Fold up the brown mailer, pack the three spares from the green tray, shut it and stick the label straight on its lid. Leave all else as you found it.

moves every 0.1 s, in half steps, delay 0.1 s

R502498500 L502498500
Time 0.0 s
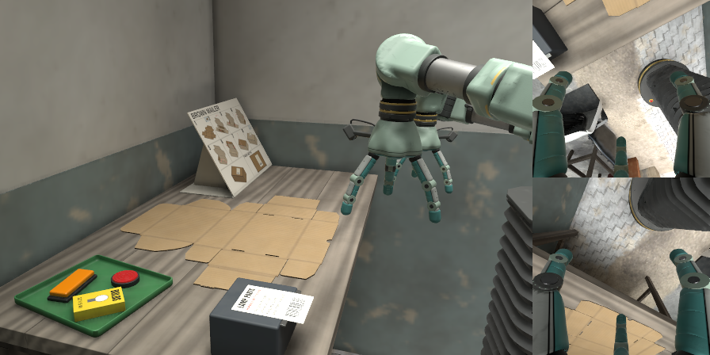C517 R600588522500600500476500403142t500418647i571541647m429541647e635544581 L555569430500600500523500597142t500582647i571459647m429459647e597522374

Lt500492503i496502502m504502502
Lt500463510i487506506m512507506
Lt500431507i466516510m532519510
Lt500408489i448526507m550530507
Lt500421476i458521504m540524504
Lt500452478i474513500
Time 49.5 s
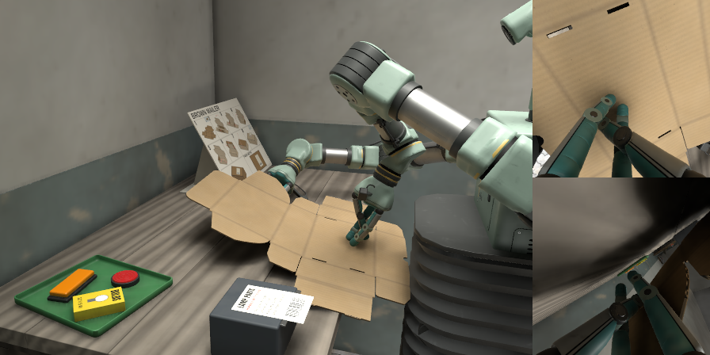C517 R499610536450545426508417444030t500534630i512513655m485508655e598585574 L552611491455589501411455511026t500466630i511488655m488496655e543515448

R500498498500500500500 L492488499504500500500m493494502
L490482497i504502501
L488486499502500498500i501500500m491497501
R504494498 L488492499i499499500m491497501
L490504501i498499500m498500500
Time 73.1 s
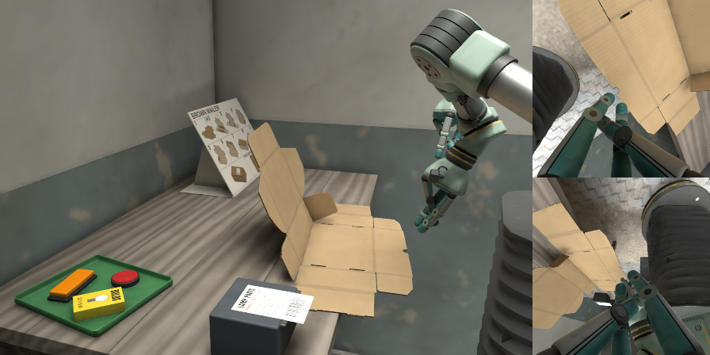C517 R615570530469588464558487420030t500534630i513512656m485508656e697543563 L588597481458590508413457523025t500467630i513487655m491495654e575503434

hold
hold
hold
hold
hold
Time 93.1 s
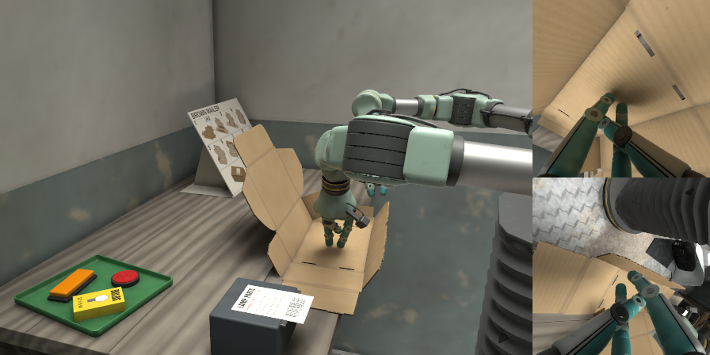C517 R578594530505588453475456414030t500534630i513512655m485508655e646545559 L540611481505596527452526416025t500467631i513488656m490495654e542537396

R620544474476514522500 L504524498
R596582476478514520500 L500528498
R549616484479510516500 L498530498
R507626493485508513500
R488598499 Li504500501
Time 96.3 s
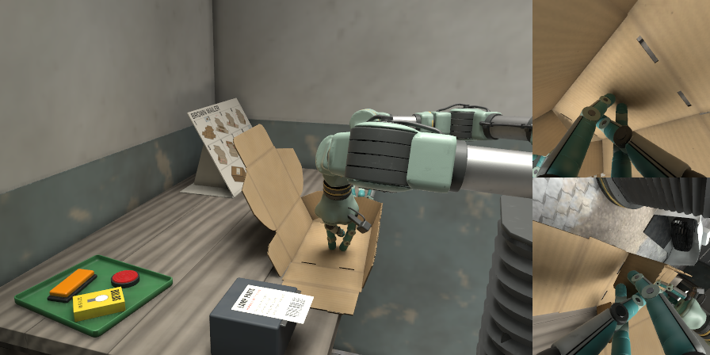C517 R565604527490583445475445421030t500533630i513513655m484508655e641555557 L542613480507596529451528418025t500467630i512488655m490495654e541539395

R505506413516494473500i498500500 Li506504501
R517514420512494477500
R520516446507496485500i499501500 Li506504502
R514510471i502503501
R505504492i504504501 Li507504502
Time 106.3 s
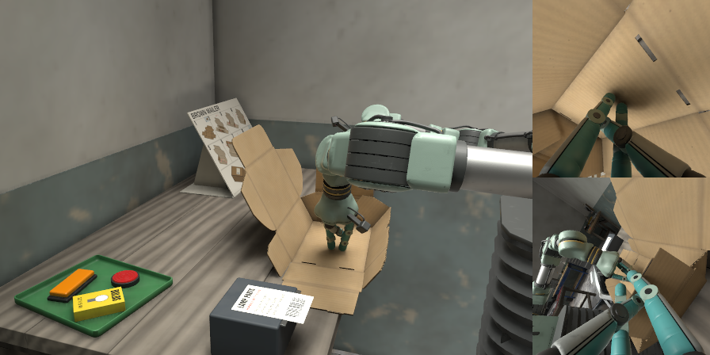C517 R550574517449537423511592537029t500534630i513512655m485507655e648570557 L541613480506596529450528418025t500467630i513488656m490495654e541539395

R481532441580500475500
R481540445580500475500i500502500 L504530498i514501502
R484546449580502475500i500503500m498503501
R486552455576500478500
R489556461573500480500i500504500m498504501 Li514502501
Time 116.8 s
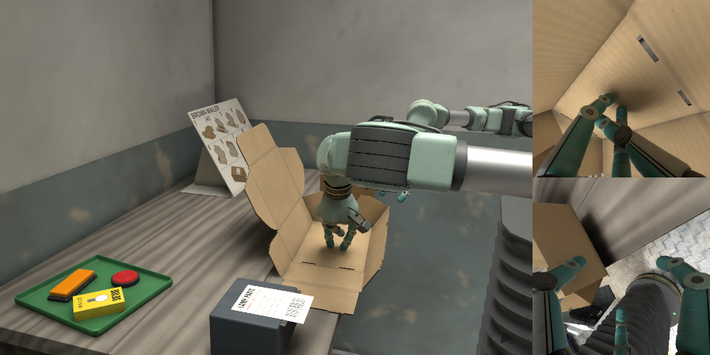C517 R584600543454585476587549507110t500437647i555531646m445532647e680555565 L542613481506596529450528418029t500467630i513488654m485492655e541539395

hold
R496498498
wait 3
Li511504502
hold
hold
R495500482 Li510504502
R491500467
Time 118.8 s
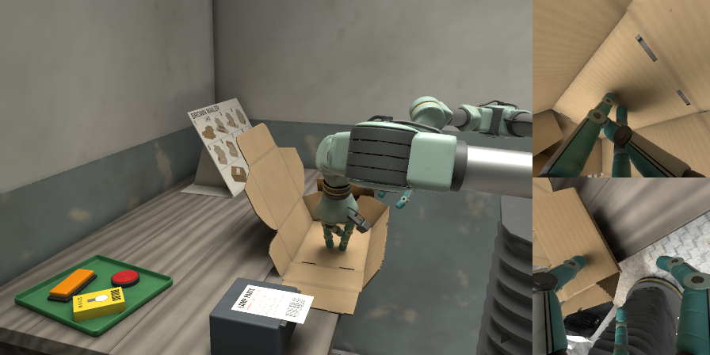C517 R578597526453587487587549510110t500437647i555531646m445532647e668554564 L541613481506596529450528418029t500467630i513488656m485492655e541539395

R489502463532508501500
Li514502502
R498498494
Rt500500501
Li514502502
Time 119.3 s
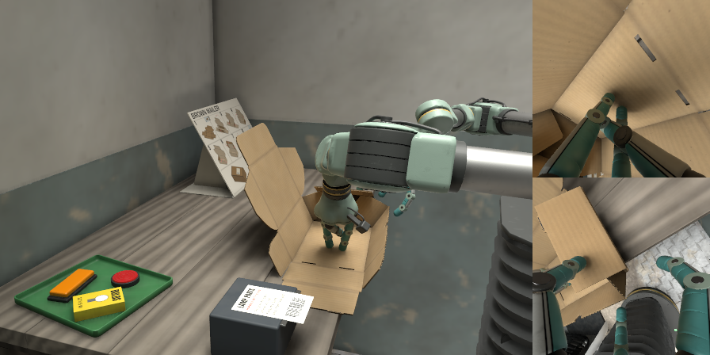C517 R576597519452588504587547515110t500437646i555531646m445532647e657552562 L541613480506595529451528418030t500467630i513487656m485492655e541539395

Rt500500501
hold
hold
L504506498i514502501
Rt500499500 L504482496
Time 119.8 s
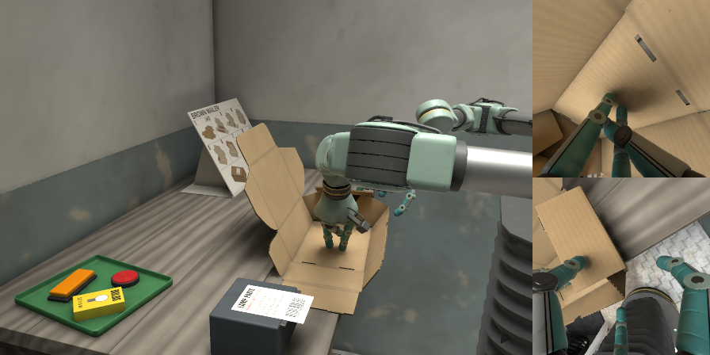C517 R576597519452588504587547515110t500437647i555531646m445532647e657552562 L541613480506596529451528418030t500467630i513487656m485492655e541539395

L499460488499508506500i513503501e501468494
L490440479505522510500i513502501e500458474
L477434464513542517500i502495500
L466444453518560523500i497493500
L459454445520570528500i496493500
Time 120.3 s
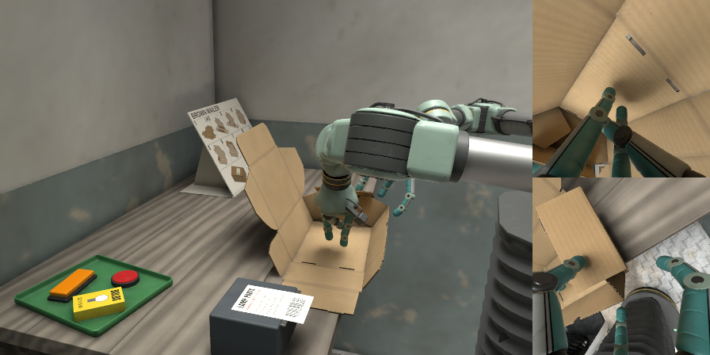C517 R576598520452588504587547515111t500436647i555531646m445532647e657552563 L540606478505595530442527423032t500467630i520492656m485492655e541533392

Rt500500499 L453460444521576530500
L453462442521576532500
L451462440521576534500
L449462438521574538500
Rt500501500 L447462436521574540500i502499500
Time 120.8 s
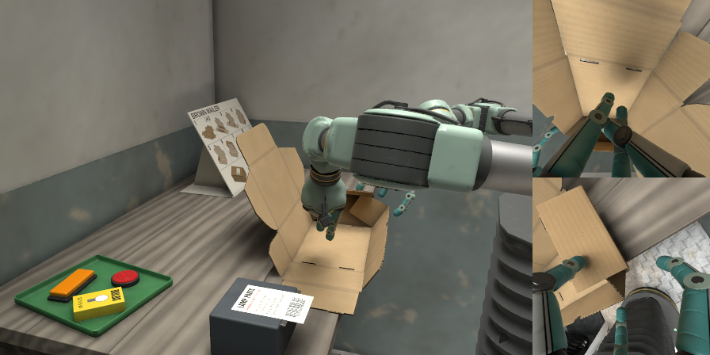C517 R576597520452588504587547515111t500437646i555531646m445532647e657552562 L530598467503591541408518467030t500467630i514487656m485492655e540532374

L443466439522572542500
L441468441522572542500
Rt500501501 L437474447520570545500i502499500
L436476451520570547500
L432482459520568548500
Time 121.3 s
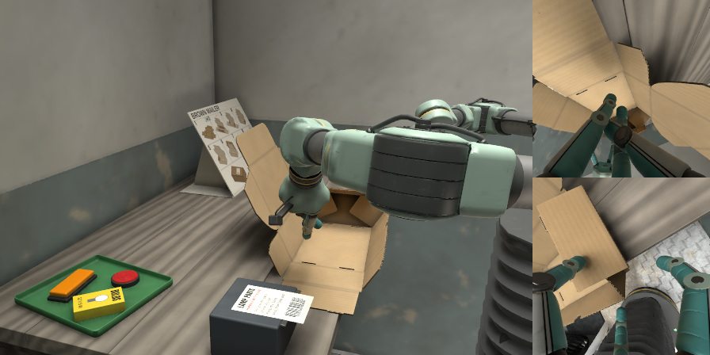C517 R576597519452588504587547515110t500437646i555531646m445532647e657552562 L518591456502585553402491518028t500467630i511489655m485492655e542534358

L431486466520566550500i504498501
L427492472518564553500
L424496478519564557500
L422500484519564559500i504497501
L421504493519562559500i502498500
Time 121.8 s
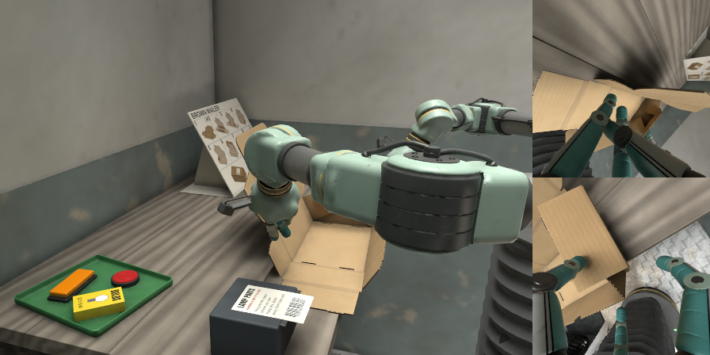C517 R576597519452588504587547515110t500437647i555531646m445532647e657552562 L503588449501577563429456555028t500467630i511489655m485492655e542540353

L426504500519560561500i503498500
Rt500499500 L430504506519558561500
L439502511517556563500i504498501
L443502517517554563500i504498501
L447496535515546559500
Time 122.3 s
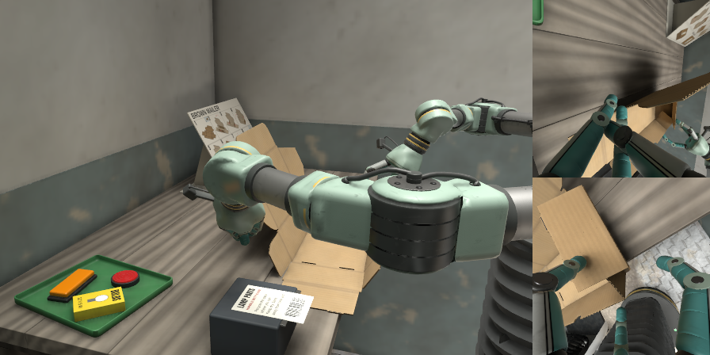C517 R576597519452588504587547515110t500437647i555531646m445532647e657552562 L488589449500568573481428567027t500467630i510489655m485492655e541548359

L450492552514538549500
L477492566509524531500
Rt500500499 L506494570
L530496568
L535496561
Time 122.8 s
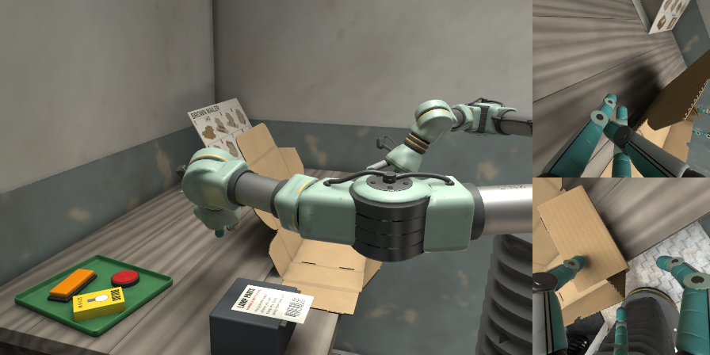C517 R576598520452588504587547515110t500437647i555531646m445532647e657552562 L480589460499562579520423560028t500467630i511489655m485492655e539552374

L528496544
hold
hold
Rt500500501
hold
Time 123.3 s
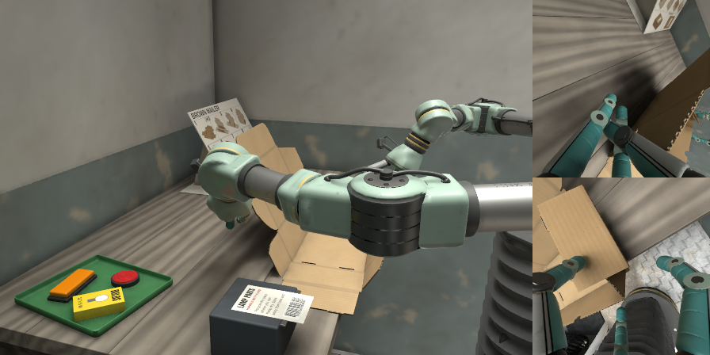C517 R576597520452588504587547515111t500437646i555531646m445532647e657552562 L484588468499562579520423561028t500467630i511489655m485492655e539552376

hold
hold
hold
R504498498t500501500
hold
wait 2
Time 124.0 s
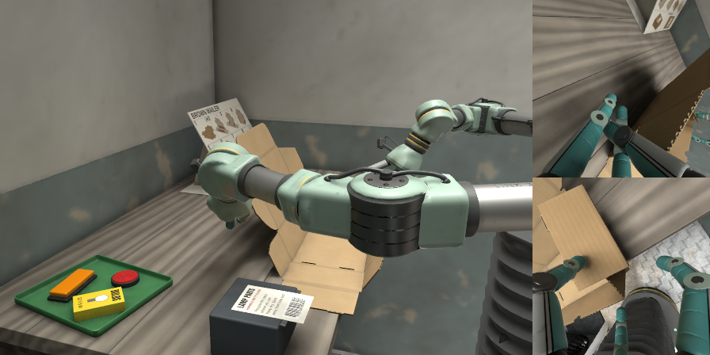C517 R576597519452588504587547515110t500437647i555531646m445532647e658552563 L484588468499562579520423560028t500467630i511489655m485492655e539552376

L514498495
L523496492
L531494489
L533490489
L533486489
L533482489
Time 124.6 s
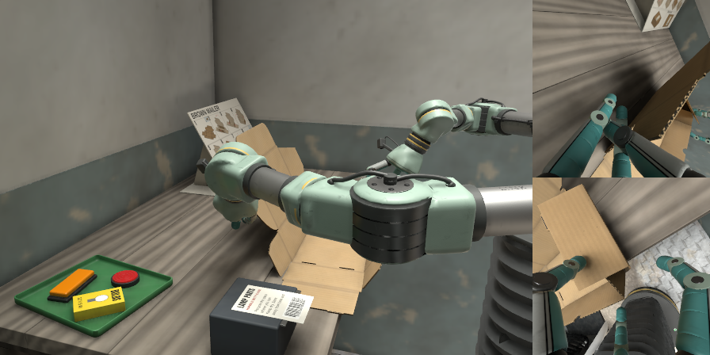C517 R576597519452588504587547515110t500437647i555531646m445532647e658552563 L487588467499562579520423560028t500467630i511489655m485492655e539552371

L533480487m501501500
L533478487e502484474
L533478487
L533478489m500500501
Rt500500499 L525484490
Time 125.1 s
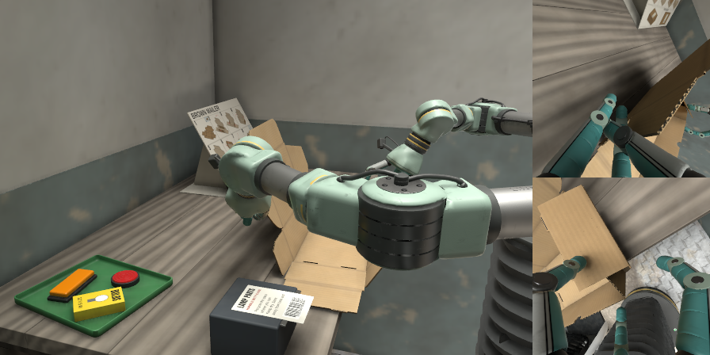C517 R576597519452588504587547515110t500437647i555531646m445532647e658552563 L494585465499561579521423560027t500467630i511489655m486492655e540549364

L516490495500500500500
hold
Lm502502499
Lm502502499
Rt500500501
R500496500502498500500t500509501i492496500m506496500 L504496498m498500500
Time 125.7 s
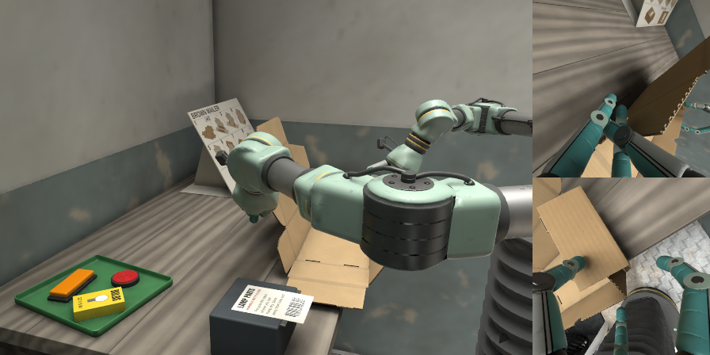C517 R576598519452588504587547515110t500437646i555531646m445532647e658552563 L496583464498562579520423560027t500467630i511489655m487493655e540548361

R498494502508496497500t500512501i489494500m509494500 L506494498m497499500
R494492502510494497500t500511500i489494500m510494500 L510494497500498500500m497499500
R492492501t500507500i489494500m510495500 L512494497m497500500
R490494497i489494500m501500500 L512496495m499501500
R492496497502500500500t500504500i490494500m497502500 L512496495
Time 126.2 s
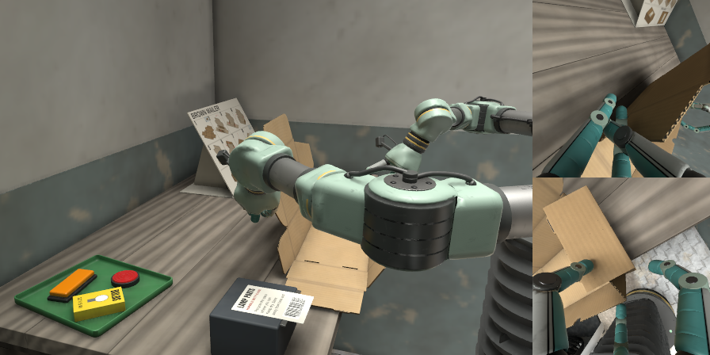C517 R575597520453588506587545519087t500448647i543525646m455526647e656551562 L497583464498561579520423561028t500467630i511489655m485492655e541548360

R492496495502502500500t500505500i491495500 L512496495
R492496495504502500500t500511500i496497500 L512494495
R492496495t500512500i497498500 L512494495500498500500
R490498495t500501500i497498500m504497500 L512494495m501501500
R492498495502500498500t500502499i492496498m510494499 L512496497
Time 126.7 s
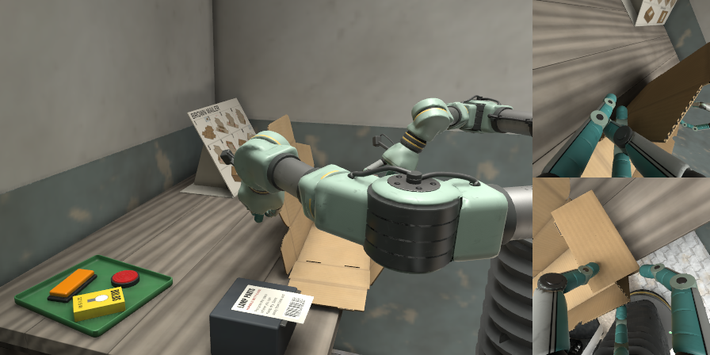C517 R573596519453588508587545519074t500458647i533519647m452529647e653550561 L499582463498562579520423561028t500467630i511489655m485492655e541548358

R490500495t500505498i489494497m514490499 L512496497
R490498495504500500500i490494497 L512496497500498500500m500500501
R489500493 L512496495m499500501
R489500491 L512494495m498500501
R489502491502500500500 L512494495m498500500
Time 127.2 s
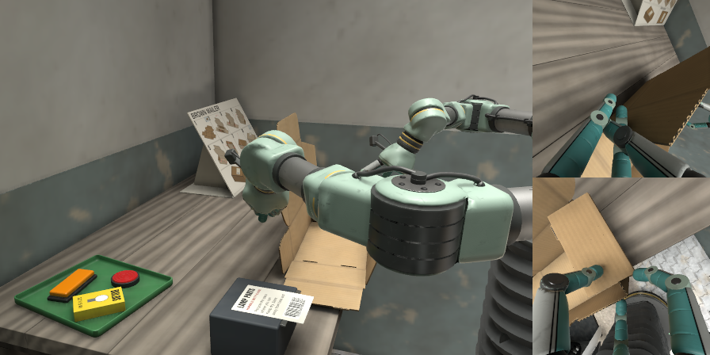C517 R571596518454588510588544520054t500463645i523513644m464521646e650549560 L501582462497562579519423561028t500467630i511489655m485492656e541547356

R489502491 L512494497
R489504491502502498500 L512496497
R489504491 L510496497500498500500
R489504491502502498500t500508499i492496499m507496498
R491504493502500500500
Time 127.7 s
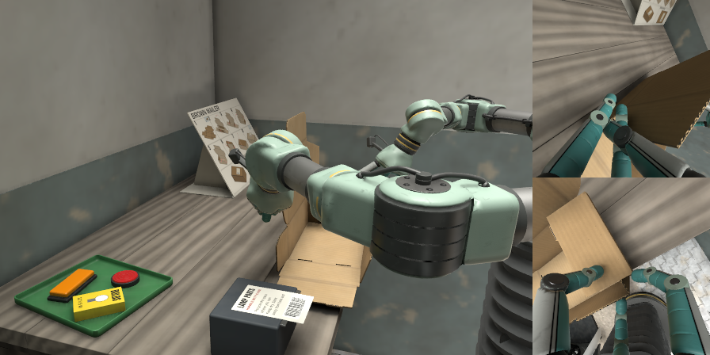C517 R569597517454588511588543520052t500463645i522513643m466520646e646549559 L503582461496561579519423561026t500467630i511489655m488494655e542547354

hold
Rt500504500i496498501m503498500 Lm493498501
Rt500502501i500501503m500499501 Lm493497501
Rt500500501i502502503m499500501 Lm492497501
Rt500500501i503502504 Lm492497501
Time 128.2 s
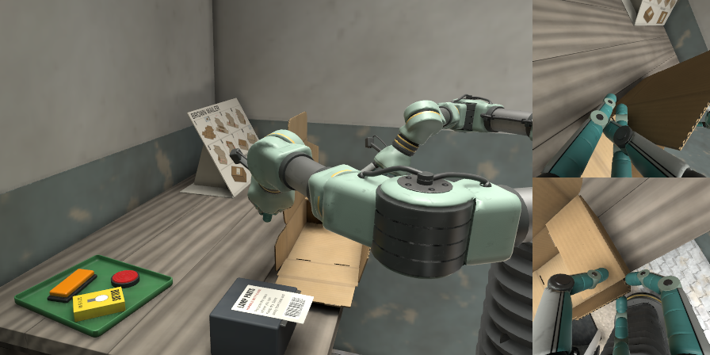C517 R568597516454588512588543520036t500471645i514507642m471517645e644549558 L503581461496561579518423561025t500467630i511489655m489494655e542547354

Rm499500501 Lm491497500
Rt500495501i515509504m498500501 Lm491496500
R500502500504502500500t500493501i517510504m497501501 Lm492497500
R502500500512504497500t500488501i521513504m493504501 Lm494497499
R504498498520506494500t500484500i520513502m489506500 Lm490495500
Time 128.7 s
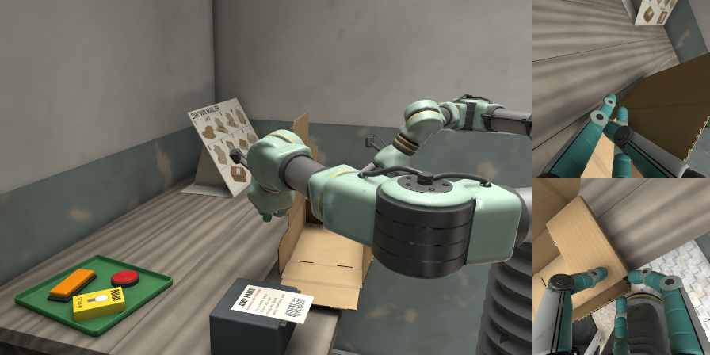C517 R567597516454588513588543520046t500468646i521511644m469518646e644549558 L503581461496561579518423561030t500467630i511489655m482491655e542547354

R508492497522506494500t500484500i516510500m488507500 Lm494497500
Rt500487500 Lm500501500
R506494498504502500500t500491500i506503500 Lm504503500
R502498500494498502500 Lm506504500
R500502500484496503500 Lm506503500
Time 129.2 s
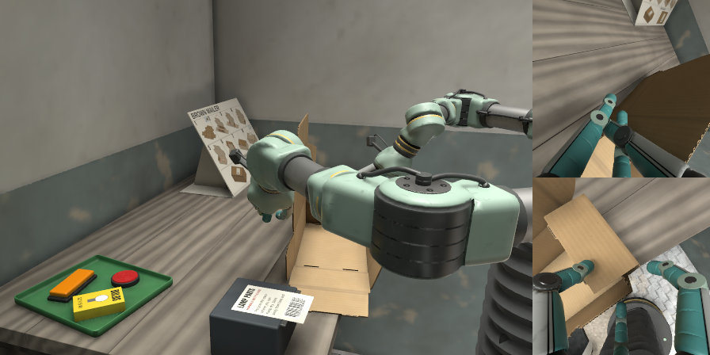C517 R568596516458587524590538522086t500447646i543525646m456525647e638545556 L503581461496561579518423561034t500467630i511489655m477488655e542547354

R498506500480494504500 Lm506502500
R496508496478494506500t500501500 Lm504502500
R496508496478494506500 Lm503501500
R494508497480496506500t500502500
R494506497482496503500t500502500
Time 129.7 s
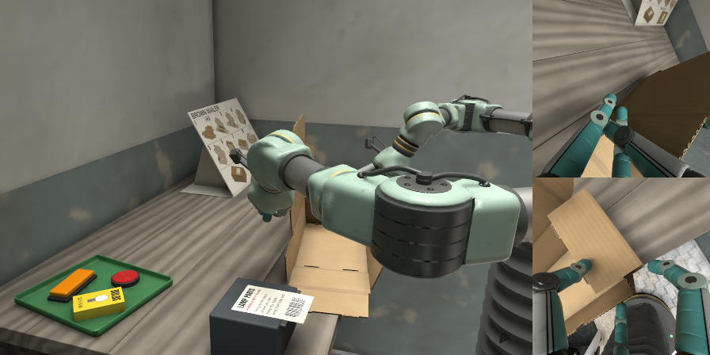C517 R567598515454588511588543520088t500446646i544525647m456526647e644550558 L503581461496561579518423561029t500467630i511489655m484491655e542547354

R492504495488498503500t500503500
R492502495492498503500
R496502496t500502501
Rt500502501
hold
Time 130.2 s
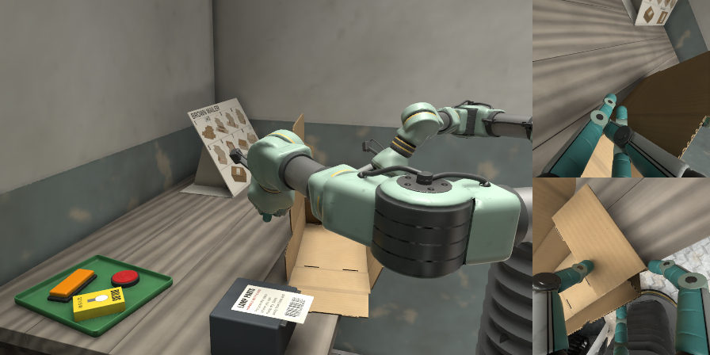C517 R565599514452587503586547518086t500449646i544525647m456526647e646553559 L503581461496561579518423561028t500467630i511489655m485492655e542547354

hold
R499500506494484500500t500509500i493496500m507496500 Lm501501500
R493502513488466503500t500512500i489494500m510494500
R492502519490456505500m506496500 Lm500501500
R490500519495456506500i499500500m500499500 Lm499500500
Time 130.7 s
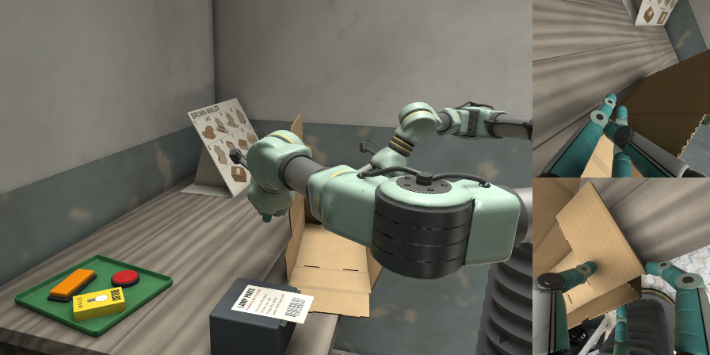C517 R565599515451587494584549525075t500455647i539522647m460523647e649555560 L503581461496561579518423561028t500467630i511489655m486492655e542547354

R491498513500466506500t500501499i498499499m502498499
R491496507500478506500t500504498i495496498m508496498
R494496500t500505498i491494498m512494498
R496494498498498502500
R498494494496504500500t500509499i489494498m511494498
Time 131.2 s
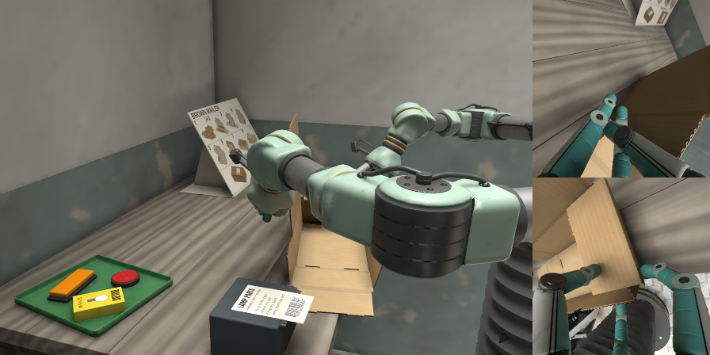C517 R563599517450585484575552540062t500461645i533519646m466520646e653556561 L503582461496562579518423561028t500467630i511489655m485492655e542547354

R499494492496508498500t500509499i490495498m510494498 Lm501501500
R499494492496510496500t500508499i490495498
R500494494498512496500t500505500m506496499
R500494496498510498500i496498500m503498500 Lm500500501
Rt500501501i498499501m501499501
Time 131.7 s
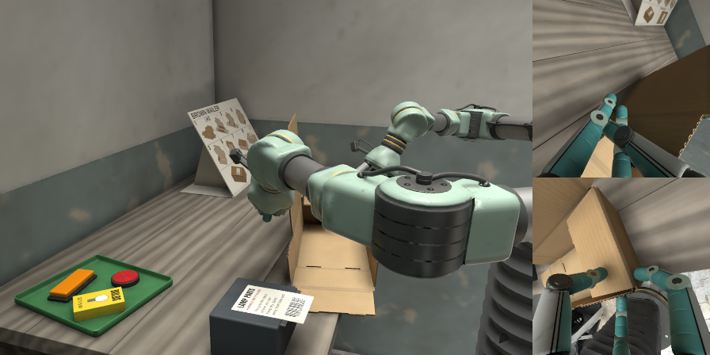C517 R562598516450585484578552534043t500470645i525514645m475515645e652556561 L503581461496561579518423561028t500467630i511489655m486493655e542547354

R504498498500504500500t500499501i500500501m499500501
Rt500498501m498500501 Lm498499500
Ri500501500 Lm499500500
Rt500501500i499500500m500499500 Lm501501499
Rt500501500 Lm500500499
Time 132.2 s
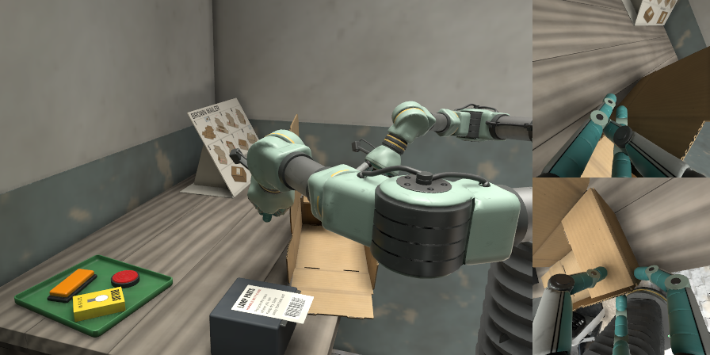C517 R562598516450585485579552532046t500469646i526515646m473516646e652556560 L503581461496562579518423561028t500467630i511489655m485492656e542547354

Rm500500501
R502500498502498496500 Lm499499500
R502504496503496492500i500501500 Lm499499501
R500508494507494487500 Lm498499501
R500510494511494485500 Lm500500501
R498510494511496483500t500500501
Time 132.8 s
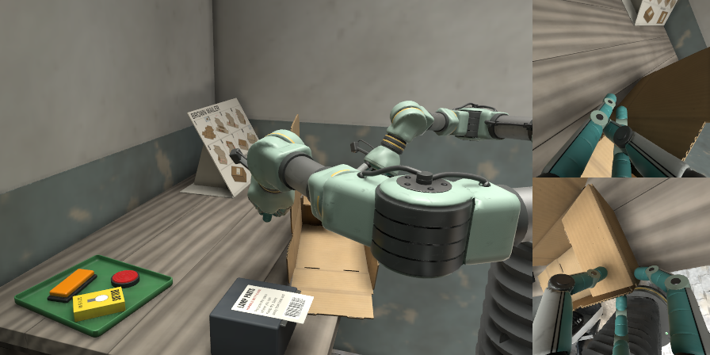C517 R562599515453587486580549534046t500469646i526515646m473516647e650555560 L503581461496562579518423561029t500467630i511489655m484491655e542547354

R498512496510500481500 Lm501501500
R498512496510502481500 Lm500500499
R498512496510504481500i501500500 Lm501501499
R500510496510504481500
R500510496511506483500t500500499m500500499 Lm499500500
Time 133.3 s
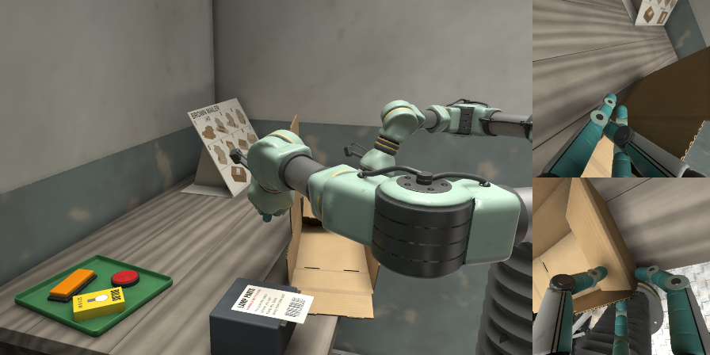C517 R562602515464593492585536538046t500469647i526516646m473516647e642552557 L503581461496562579518423561028t500467630i511489655m485492655e542547354

R500512498509506485500
R500512498509506485500
R500514498509506485500t500495500i504502500m496502500
R500512496509506487500 Lm501500500
R500508498t500495500 Lm500500501
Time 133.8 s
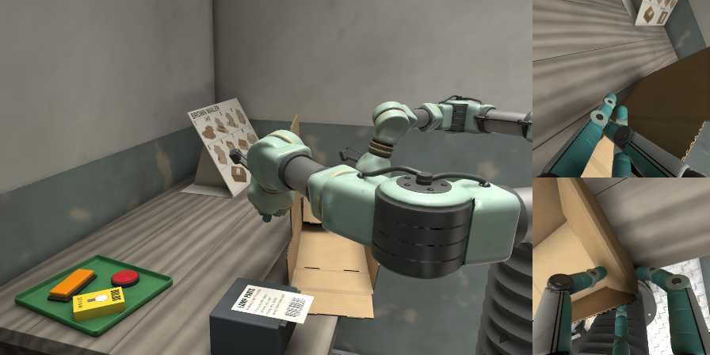C517 R562604514475597499590524536048t500467646i527516646m472516646e635549554 L503581461496561579518423561028t500467630i511489655m485492655e542547354

Rt500497500
hold
Rt500499501
Rt500500501
R500500502t500501501
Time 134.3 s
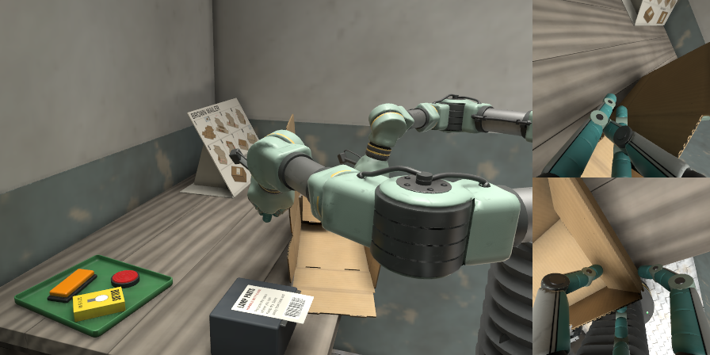C517 R562605514478598502591520535057t500462646i531518646m469518646e633548553 L503581461496561579518423561029t500467630i511489655m484492656e542547354

R498504502502500498500
Rt500501500
Rt500501500
hold
Rt500501500
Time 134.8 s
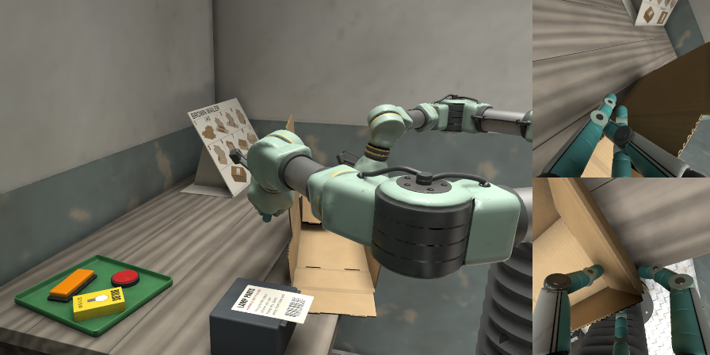C517 R561606514479598503592519536056t500463647i531518646m469518646e632548552 L503581461496561579518423561028t500467630i511489655m485492656e542547354

hold
Rt500502500
L494498495
L479498484
L469498462
Rt500502499 L469496438
L483498415
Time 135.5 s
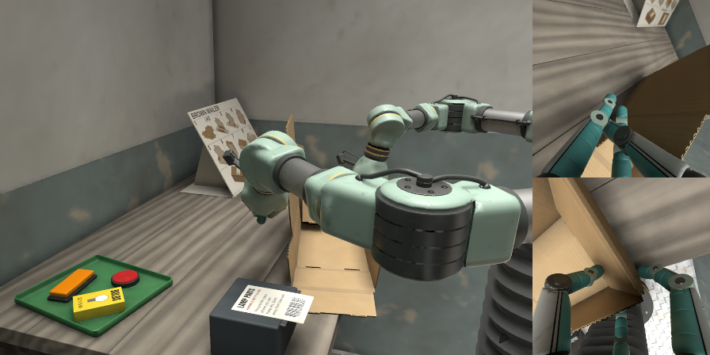C517 R561606515479598503592519535056t500464647i531518646m469518646e632548552 L499582458496561579518423561028t500467630i511489655m485492656e542547354

L500500402
L525504410497492490500
L546506430494480474500
L559510457490466457500
L558510479487454445500
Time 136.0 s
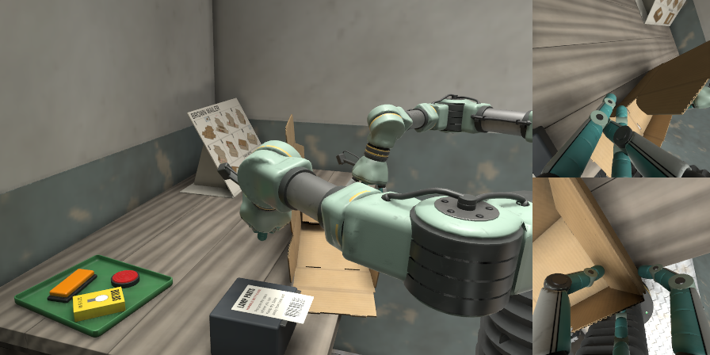C517 R561606514479598503592519535055t500464646i531518646m469518646e632548552 L501583441496563577509423563028t500467630i511489655m485492656e547548340

Rt500501500 L554514496487448439500
L548512504485444439500
L547516512485442439500
L548516518485440441500
L548518522485438441500e488480527
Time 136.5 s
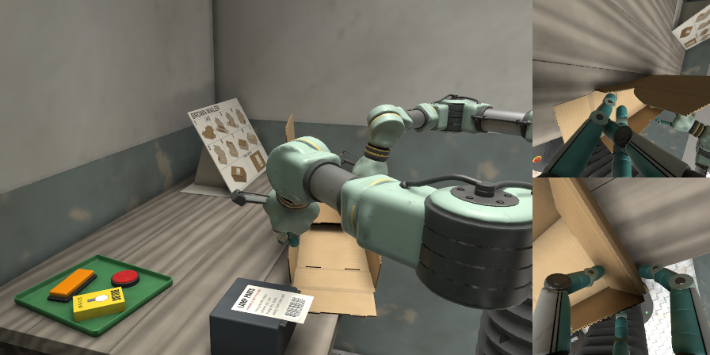C517 R561606514479598503592519535055t500465646i531518646m469518646e632548552 L512586440496572570454437563028t500467630i511489655m485492656e548544336

L546518526485436443500e487476533
L545520532485436445500
L543520539486434447500
Rt500500501 L542522543486434447500
L540522545484432449500
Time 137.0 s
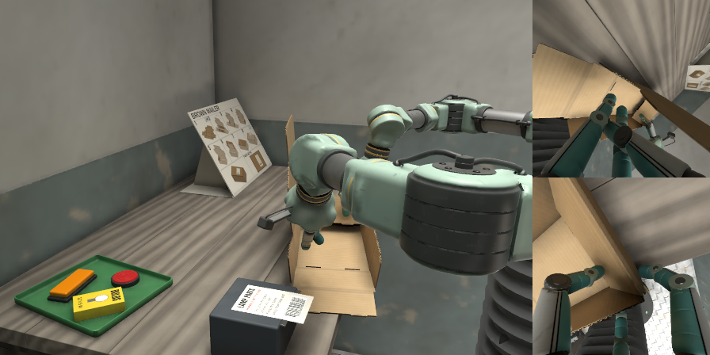C517 R561606514479598503592519535055t500464646i531518646m469518646e632548552 L520591445497580560412469537028t500467630i511489655m485492656e546540342

L538524549484430451500
L537524553484430453500
L535524557484428455500
Rt500500499 L535524559484428457500
L533524561483426459500
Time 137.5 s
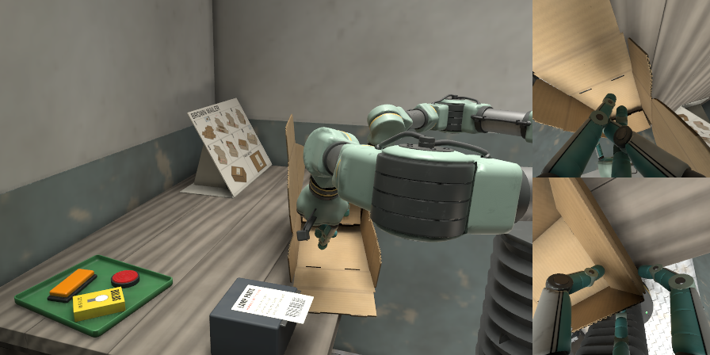C517 R561606514479598503592519536055t500464647i531518646m469518646e632548552 L528597456498587550401504491028t500467630i511489655m485492656e542538355

L533524561483424461500
L535526559483424463500
L535526559483424465500
L537524557483424467500
L535524557483422469500e502508594
